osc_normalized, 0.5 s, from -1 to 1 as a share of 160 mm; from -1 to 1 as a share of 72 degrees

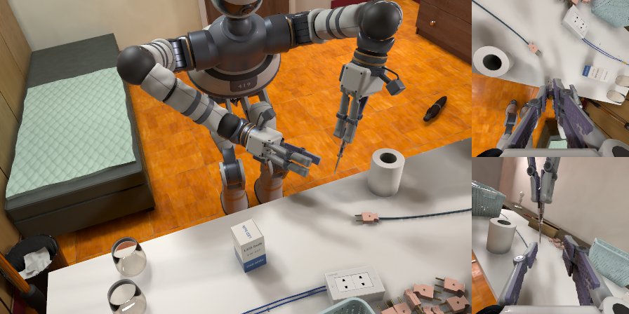R 565 31 140, 78 62 -7, 60 -71 38, 46. L 582 114 217, 16 -28 -95, 40 -86 32, 10. Camera 1192 -226 766, -74 11 -66, 24 97 -11

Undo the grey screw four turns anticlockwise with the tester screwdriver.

[0.110, 0.078, -0.229, -0.079, 0.176, 0.140, 0.23, -0.100, 0.151, -0.011, 0.143, 0.041, -0.200, 1.00]
